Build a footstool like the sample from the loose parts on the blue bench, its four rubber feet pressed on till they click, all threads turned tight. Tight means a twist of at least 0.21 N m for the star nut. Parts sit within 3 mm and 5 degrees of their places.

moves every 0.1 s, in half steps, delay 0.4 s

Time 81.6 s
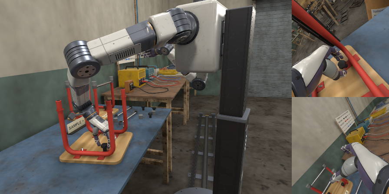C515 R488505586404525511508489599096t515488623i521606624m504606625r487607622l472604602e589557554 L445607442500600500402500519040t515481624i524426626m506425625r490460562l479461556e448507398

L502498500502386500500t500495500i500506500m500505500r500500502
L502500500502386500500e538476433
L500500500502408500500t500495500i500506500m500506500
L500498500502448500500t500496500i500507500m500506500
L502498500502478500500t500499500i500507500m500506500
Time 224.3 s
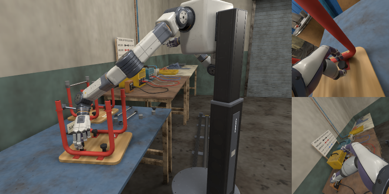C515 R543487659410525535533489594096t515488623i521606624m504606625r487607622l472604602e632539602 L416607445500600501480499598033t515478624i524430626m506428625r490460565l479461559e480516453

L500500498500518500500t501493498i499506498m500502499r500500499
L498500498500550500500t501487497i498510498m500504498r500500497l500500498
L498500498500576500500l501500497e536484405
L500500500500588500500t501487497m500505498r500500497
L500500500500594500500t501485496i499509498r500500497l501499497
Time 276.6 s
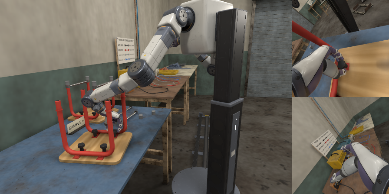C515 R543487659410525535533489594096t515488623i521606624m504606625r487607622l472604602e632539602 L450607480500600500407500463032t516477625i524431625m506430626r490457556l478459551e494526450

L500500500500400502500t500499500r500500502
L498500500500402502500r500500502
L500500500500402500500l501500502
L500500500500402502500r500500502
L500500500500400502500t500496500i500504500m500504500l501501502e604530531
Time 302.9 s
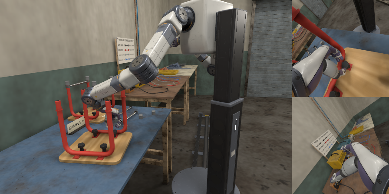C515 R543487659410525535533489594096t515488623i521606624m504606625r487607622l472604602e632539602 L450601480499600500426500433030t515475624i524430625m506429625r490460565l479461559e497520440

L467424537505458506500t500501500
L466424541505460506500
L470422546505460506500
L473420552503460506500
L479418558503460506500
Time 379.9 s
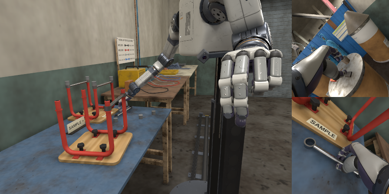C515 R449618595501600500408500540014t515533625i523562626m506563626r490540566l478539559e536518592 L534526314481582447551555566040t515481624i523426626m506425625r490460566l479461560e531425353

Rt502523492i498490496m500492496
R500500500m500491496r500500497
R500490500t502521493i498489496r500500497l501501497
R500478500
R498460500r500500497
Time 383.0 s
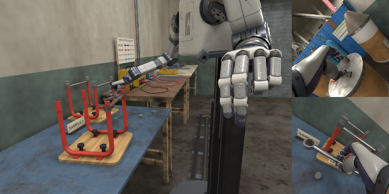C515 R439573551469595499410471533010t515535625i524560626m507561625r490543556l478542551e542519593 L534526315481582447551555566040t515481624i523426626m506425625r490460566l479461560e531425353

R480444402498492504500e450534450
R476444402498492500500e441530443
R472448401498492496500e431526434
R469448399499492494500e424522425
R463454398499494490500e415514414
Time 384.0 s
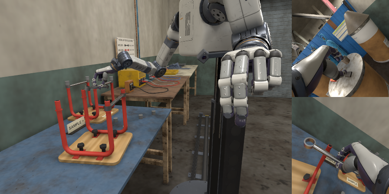C515 R427547503467594492408470524010t515535624i524560626m506560625r490543556l478542551e518533566 L534526315481582447551555567040t515481624i523426626m506425625r490460566l479461560e531425353

R438482408508496475500
R441488417508496475500
R455498440506498480500
R471504463503498488500t502520493
R489506487
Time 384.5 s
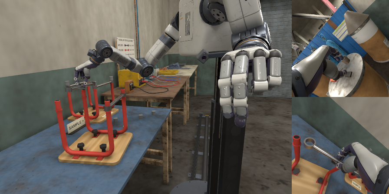C515 R413541478488599496403489519010t515535624i524560626m506560625r490543556l478542551e495527538 L534526315481582447551555566040t515481624i523426626m506425625r490460566l479461560e531425353

R498502498
hold
hold
hold
R498508500
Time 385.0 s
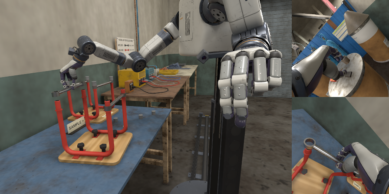C515 R405541467501600500401501517010t515535625i524560626m506561625r490543556l478542551e485517521 L534526314481582447551555567040t515481624i523426626m506425625r490460566l479461560e531425353

R500516500
R500522502498498500500
R502524502
R500522502
R500516500
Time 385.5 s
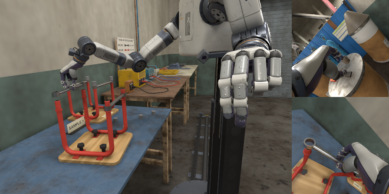C515 R405542467500600499401500517010t515535625i524560626m506561625r490543556l478542551e485517521 L534526314481582447551555566040t515481624i523426626m506425625r490460566l479461560e531425353

R500508498e499500506
R500504498
R500502500
hold
hold
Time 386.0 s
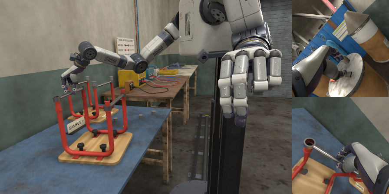C515 R405547467500600499401500516010t515535625i524560626m506561625r490543556l478542551e487519521 L534526315481582447551555566040t515481624i523426626m506425625r490460566l479461560e531425353

hold
R500502500
R500506500
R500510500
R500514500
R502518500
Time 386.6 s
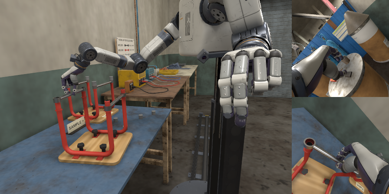C515 R405548467500600499401500516010t515535625i524560626m506561625r490543556l478542551e486519522 L534526315481582447551555566040t515481624i523426626m506425625r490460566l479461560e531425353

R502520500
R500522500
R500522500
R500520500
R500514500
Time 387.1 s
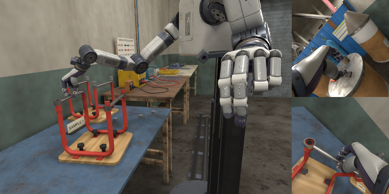C515 R405552467500600499401500516010t515535625i524560626m506561625r490543556l478542551e487520522 L534526315481582447551555566040t515481624i523426626m506425625r490460566l479461560e531425353

hold
hold
hold
R500500500t501510497i499494498m499495498
Rt500501500i500499500m500499500
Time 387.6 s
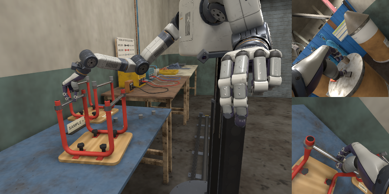C515 R405557467500600499401500516010t515535625i524560626m506560625r490543556l478542551e488521522 L534526315481582447551555566040t515481624i523426626m506425625r490460566l479461560e531425353

Rt500498500i500502500m500502500
Rt500496500i500504500m500504500
Rt500491499i500509499m500509499r500499502l500499501
Rm500508500r501497503l501498505
Rt500495500i500504500m500504500r500498506l500499504
Rr500499504l501498504
R500494500r500500503l500499504
R500482500m500499500r500500502l501499504
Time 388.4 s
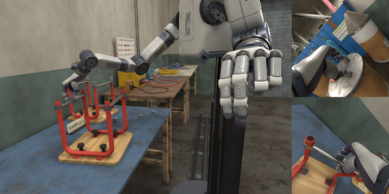C515 R405557467500600499401500516019t515530625i524564626m506565625r490542556l478542551e488521522 L534526315481582447551555566040t515481624i523426626m506425625r490460566l479461560e531425353

R500472500r500500502
R500470500r500500502
R500476500r500500502l500500501
Rr500500502
R500496500r500500502
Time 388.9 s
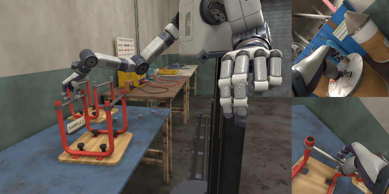C515 R405555467500600499401500516029t515525625i524568625m506569625r490540562l478539557e488521522 L534526315481582447551555566040t515481624i523426626m506425625r490460566l479461560e531425353

R500500500
hold
R502498500t500495500i500505500m500506500
R504488504500500504500t500491500i500509500m500509500
R511476515497500508500
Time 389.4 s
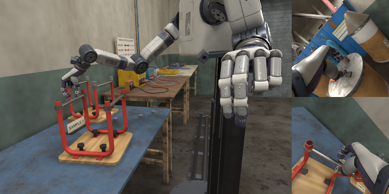C515 R405550467500600499401500516028t515525625i524568625m506568625r490540566l478539559e487520522 L534526315481582447551555566040t515481624i523426626m506425625r490460566l479461560e531425353

R527468538497500516500
R545464562496500526500
R559474583495498534500e560546616
R566486594493498538500
R566502600495500538500
R564516600495502536500
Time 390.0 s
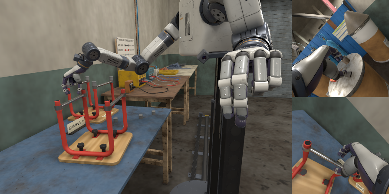C515 R408545472492600497402492516046t515517625i524577626m506577625r490540566l478539559e492525531 L534526314481582447551555567040t515481624i523426626m506425625r490460566l479461560e531425353

R558532599495504530500
R550546597496508524500e602504599
R540560594497510516500e587496580
R531572587497512506500e575492561
R525580582496512496500e558490545
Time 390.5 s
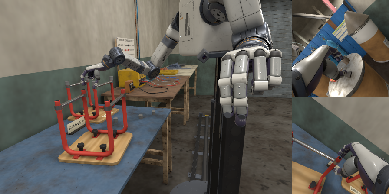C515 R422543493464593493408465517046t515516625i524577626m506577625r490540566l478539559e509533556 L534526315481582447551555566040t515481624i523426626m506425625r490460566l479461560e531425353

R521582580499512488500e543486538
R517584578502510480500e527484534
R518584576502508474500e513480531
R516584574503506468500e503476530
R518588574503506464500e496476526
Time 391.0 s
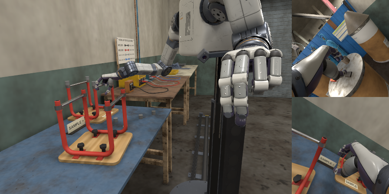C515 R432561518454589494414457527046t515516625i524577626m506577625r490540566l478539559e533531577 L534526315481582447551555566040t515481624i523426626m506425625r490460566l479461560e531425353

R514588569503504464500
R514592565503502464500
R511592553503502468500
R508588541502502474500
R506568523501502484500
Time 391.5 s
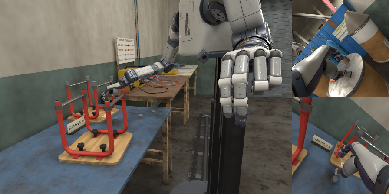C515 R437581535475597498408477531046t515516625i524577626m506577625r490540566l478539559e534527583 L534526315481582447551555566040t515481624i523426626m506425625r490460566l479461560e531425353

R503546510
R502522502
hold
hold
hold
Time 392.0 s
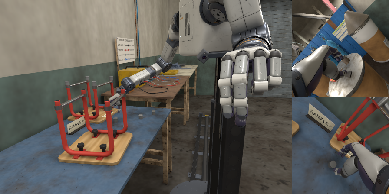C515 R440603548499600500406499533046t515516625i524577626m506577625r490540566l478539559e531527582 L534526315481582447551555566040t515481624i523426626m506425625r490460566l479461560e531425353

hold
R498510500
R498520500
R498532502
R498536502500500498500
R498536500
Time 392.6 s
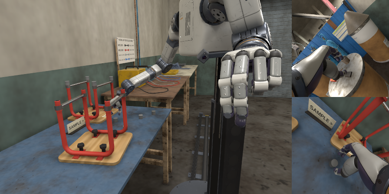C515 R440606548499600500406500533046t515516625i524577626m506577625r490540566l478539559e531528581 L534526315481582447551555566040t515481624i523426626m506425625r490460566l479461560e531425353

R500530500e493506487
R500524500e495504494
R500514500
R500508500
hold
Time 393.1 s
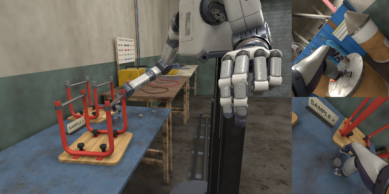C515 R440613548500600500406501533046t515516625i524577626m506577625r490540566l478539559e530530577 L534526315481582447551555567040t515481624i523426626m506425625r490460566l479461560e531425353

hold
Rt500507500i500495500m500495500
hold
Rt500507500i500495500
Rt500505500i500494500m500495500
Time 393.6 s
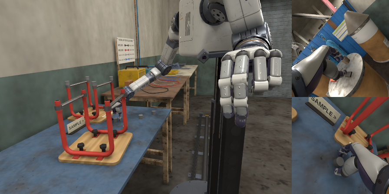C515 R440617548500600500406500533046t515516625i524577626m506577625r490540566l478539559e529531576 L534526315481582447551555566040t515481624i523426626m506425625r490460566l479461560e531425353

Rt500505500i500494500m500495500
Rt500505500i500494500
Rt500505500i500494500m500495500
Rt500503500i500494500m500495500
Rt500500499i500499499
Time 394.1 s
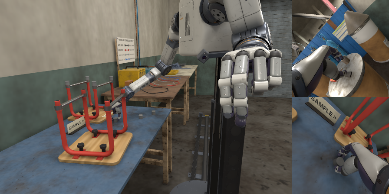C515 R440616548500600500406500533031t515524625i524570626m506571625r490540566l478539559e529531576 L534526315481582447551555566040t515481624i523426626m506425625r490460566l479461560e531425353

Rt501506498i499497499m500500499
Rt501511497i499497499m500499499r500501498l501501498
Rt501513497i499495499m500498499r500500497
R500498500t501509498l501500497
R500490500m500496499r500500497l500500498
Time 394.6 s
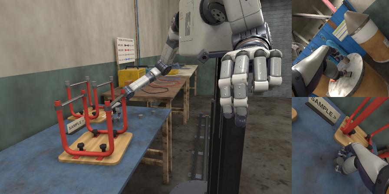C515 R440616548500600500406500533024t515526625i524565625m506565625r490540566l478539559e529531576 L534526315481582447551555566040t515481624i523426626m506425625r490460566l479461560e531425353

R500478500r500500497l500500498
R500462500l500500498
R500452500r500500497l501501498
R500454500t501508498l501501498
R500468500r500501497l500501498
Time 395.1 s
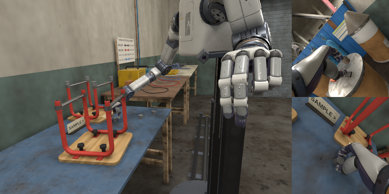C515 R440614548500600500406500533022t515529624i524565626m506566625r490540562l479540556e529531577 L534526315481582447551555566040t515481624i523426626m506425625r490460566l479461560e531425353

R500484502l500500498
hold
Rr499501498l500501498
hold
hold
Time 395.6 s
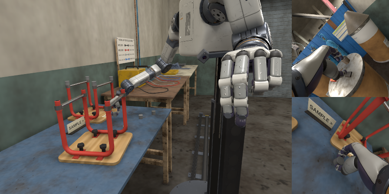C515 R440605548500600500406500533021t515529624i524565626m506566625r490541558l479541553e530528581 L534526315481582447551555566040t515481624i523426626m506425625r490460566l479461560e531425353

R498486496500498502500m500496498r500502499
R497470492499498506500
R490448479501498514500
R485430463500496524500
R476420448497496534500e512502499
R475420440497494536500
R471420435499494538500t501510498i499494498
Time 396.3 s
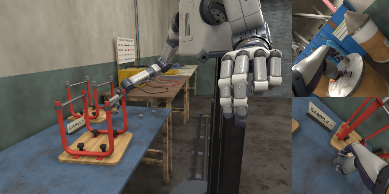C515 R439602547499600500405499532021t515529624i524565626m506566625r490543556l478542551e530527582 L534526315481582447551555566040t515481624i523426626m506425625r490460566l479461560e531425353

R470420433499494536500
R469418435497496530500
R469412439498496522500e476512476
R467408441499496508500e454502478
R465410443501496494500e434496472
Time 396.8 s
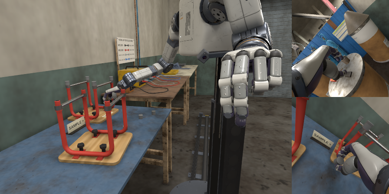C515 R432581533469595498409470528021t515529624i524565625m506566625r490543556l478542551e533530579 L534526315481582447551555566040t515481624i523426626m506425625r490460566l479461560e531425353

R459410440500498480500e413490458
R457412436502498472500e397484443
R454416432503498466500e386478426
R452418428505498464500e381468411
R452426430505498464500
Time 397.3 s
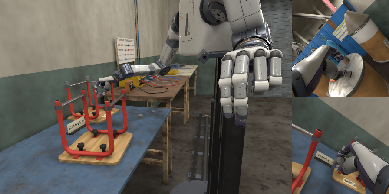C515 R424561519459591496411461526021t515529624i524565625m506566624r490543556l478542551e525531574 L534526315481582447551555566040t515481624i523426626m506425625r490460566l479461560e531425353

R455436436505500466500
R468458453504500474500
R481476468501500484500
R491492487501500492500
hold
